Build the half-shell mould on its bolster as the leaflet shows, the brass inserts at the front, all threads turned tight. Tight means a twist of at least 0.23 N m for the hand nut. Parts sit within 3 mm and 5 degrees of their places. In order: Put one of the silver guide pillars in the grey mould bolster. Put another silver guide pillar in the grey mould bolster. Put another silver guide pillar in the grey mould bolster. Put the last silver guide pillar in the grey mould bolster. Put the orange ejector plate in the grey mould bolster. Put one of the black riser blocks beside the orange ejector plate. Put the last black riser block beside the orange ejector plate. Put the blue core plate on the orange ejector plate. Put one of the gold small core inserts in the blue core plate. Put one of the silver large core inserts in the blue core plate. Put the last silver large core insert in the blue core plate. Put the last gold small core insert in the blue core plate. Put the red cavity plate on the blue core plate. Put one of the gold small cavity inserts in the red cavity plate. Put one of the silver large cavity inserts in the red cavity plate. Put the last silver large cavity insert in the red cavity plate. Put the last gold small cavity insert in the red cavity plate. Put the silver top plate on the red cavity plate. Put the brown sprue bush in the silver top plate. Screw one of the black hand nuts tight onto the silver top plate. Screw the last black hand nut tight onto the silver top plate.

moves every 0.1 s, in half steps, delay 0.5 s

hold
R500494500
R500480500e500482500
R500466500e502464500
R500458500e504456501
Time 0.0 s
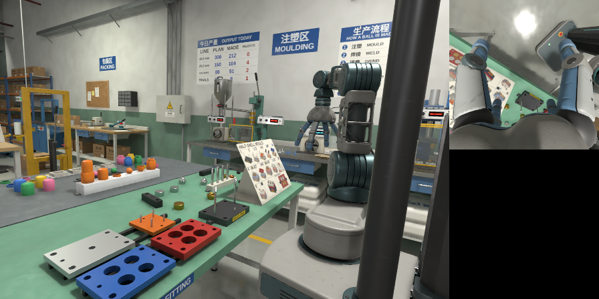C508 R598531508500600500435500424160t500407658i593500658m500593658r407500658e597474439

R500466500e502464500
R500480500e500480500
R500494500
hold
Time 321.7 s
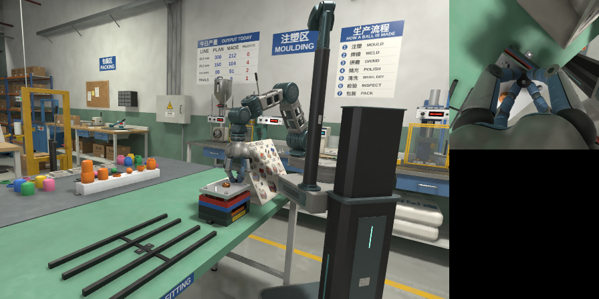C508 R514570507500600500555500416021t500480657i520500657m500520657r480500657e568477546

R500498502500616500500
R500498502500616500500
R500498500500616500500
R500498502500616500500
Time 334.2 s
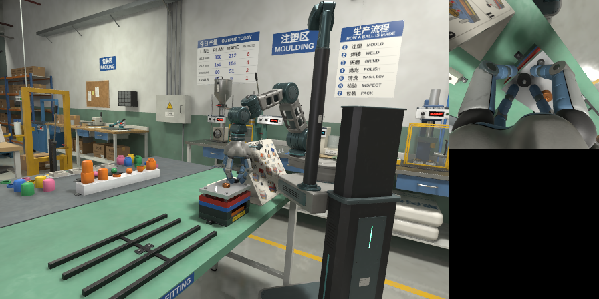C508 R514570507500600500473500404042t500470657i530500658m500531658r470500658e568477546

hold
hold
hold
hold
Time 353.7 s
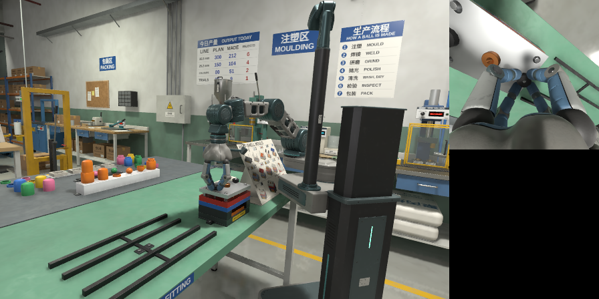C508 R495569475499600501411500454021t500480657i520500657m500520657r479500657e548497523

R498504502498618502500i473499484m498468480r528499483
R498504502498618500500i473499484m498468480r528499483
R498504500500616500500i473499484m498468480r528499483
R500504500500616500500i473499484m498468480r528499483
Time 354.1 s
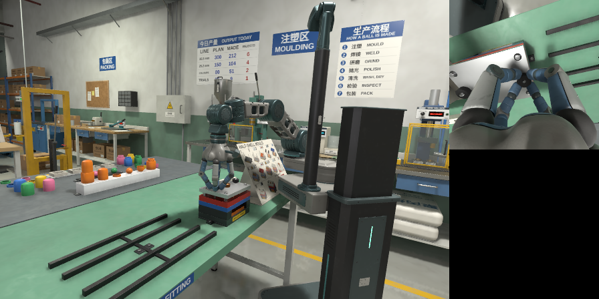C508 R495569475500600501403499524021t500480657i520500657m500521657r479500657e548498523

R500504500500618502500i473499484m498468480r528499483
R500504500500618502500i473499484m498468480r528499483
R500504500500618500500i473499484m498468480r528499483
R500504500498592500500i473499484m498468480r528499483
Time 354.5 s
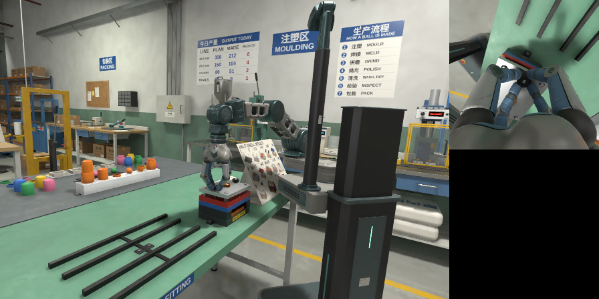C508 R495569475500600501461499592021t500480657i520500657m500521657r479500657e548499523

R500504500500548500500i473499484m498468480r528499484
Ri473498484m498468480r528499483
Ri473498484m498468480r528498483
Ri473498484m498468480r528498483
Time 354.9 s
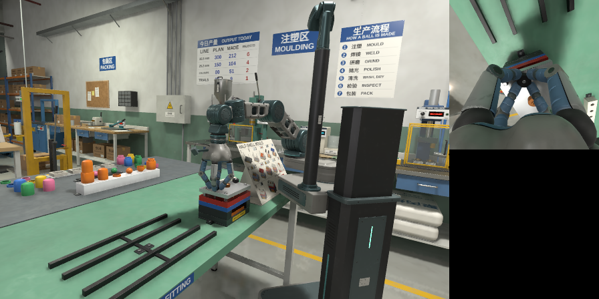C508 R495569475499600501533499595021t500480657i520500657m500521657r480500657e548499523

Rt500515493i479499489m498475486r522499489
R500504500500492500500t500505498i493500497m499491496r508500497
R500504500500478500500t500499500i501500500m500501500r499500500
R500504500500444500500t500497500i503500500m500503500r497500500
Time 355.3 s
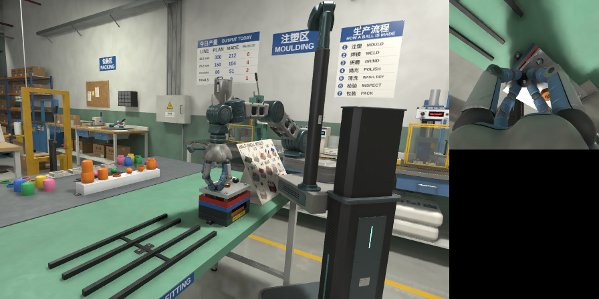C508 R495569475500600501560500580021t500480657i520500657m500521657r480500657e548499523

R500504502500408498500t500495500i505500500m500504500r495500500
R500502502500388498500t500490500i509500500m500508500r491500500
R500498500500384500500t500491500i508500500m500507500r490500500
R502498498500384500500t500495500i504500500m500504500r496500500
R502500500500384500500t500499500
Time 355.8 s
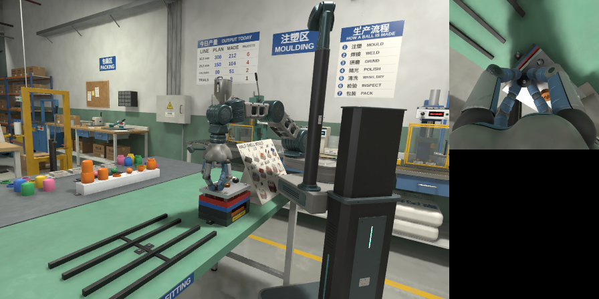C508 R495569475499600501551500586025t500479658i522500657m500523658r478500657e548498523

R500500502500384500500t500501500r502500500
R500500502502384500500
R500498500502386500500t500501500e500514500
R500500500500386498500
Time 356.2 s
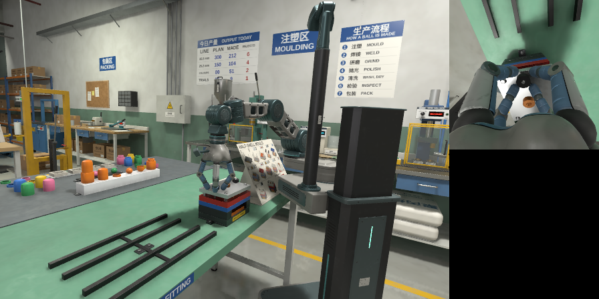C508 R495569475500600500465500594043t500469658i530500657m500530658r468500657e548497523

R500500500500384498500
R500500500500384500500
R500500498500384500500
R502498500502386500500
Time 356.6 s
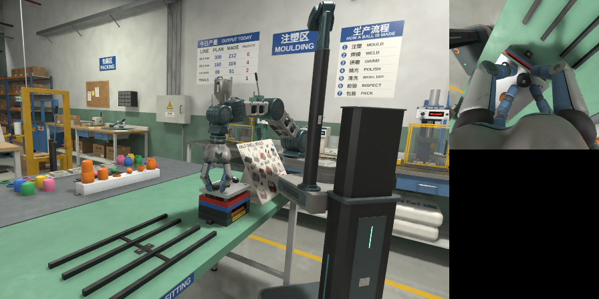C508 R494569475499600501407499538042t500470658i530500657m500530658r470500657e548497523

R500500500502386500500e500504498
R500500500502384500500
R500500502500384498500
R500500500500384498500
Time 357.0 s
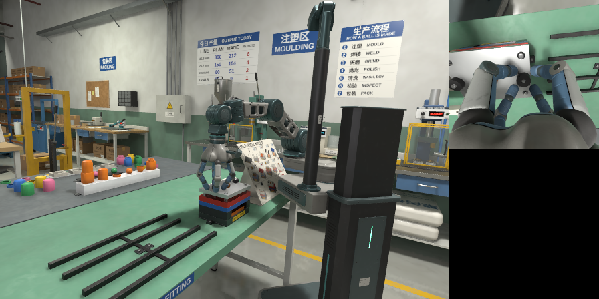C508 R494569475500600500410500457041t500470658i530500657m500530658r470500657e548497524

R500500500500386500500
R502498500500386500500
R502498500500386500500e500502500
R500500500502384500500
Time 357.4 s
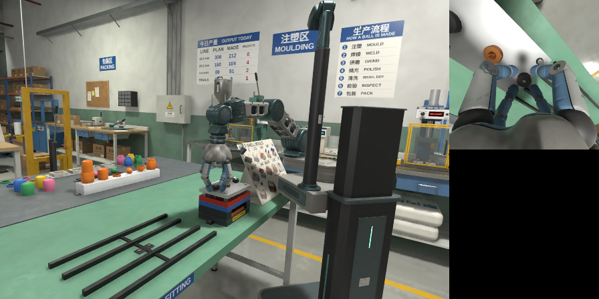C508 R494569475500600500470500405041t500470658i530500657m500530658r470500657e548497523

R500500500502384500500
R500498500500384500500
R500500500500386500500
R502500500500386500500e500504500
